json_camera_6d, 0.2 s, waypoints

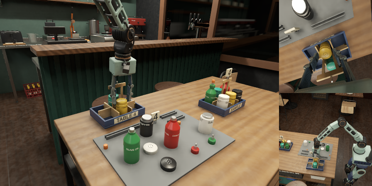R -81 22 770, -8 88 47, -87 17 -46, 59. Base. Camera 416, 2 -93 -37
{"arm": {"position": [-0.081, 0.022, 0.770], "rotation": [0.485, 0.441, -0.755, -0.871, 0.168, -0.462], "gripper": 0.059}, "base": [0.000, 0.000, 0.000]}

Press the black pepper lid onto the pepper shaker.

{"arm": {"position": [-0.079, 0.013, 0.765], "rotation": [0.478, 0.442, -0.759, -0.875, 0.165, -0.455], "gripper": 0.059}, "base": [0.000, 0.000, 0.000]}
